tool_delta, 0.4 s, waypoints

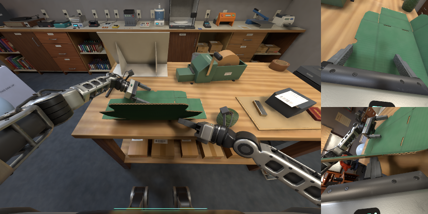R 86 362 243, -80 24 55, 54 69 49, 0. L -73 423 461, 87 50 -1, -1 0 -100, 110. Base. Head 0 49. Camera 440, 0 75 66, 100 0 0

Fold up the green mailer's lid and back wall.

R517519534484493487500 L486502506500496500499 B500500500 E499500
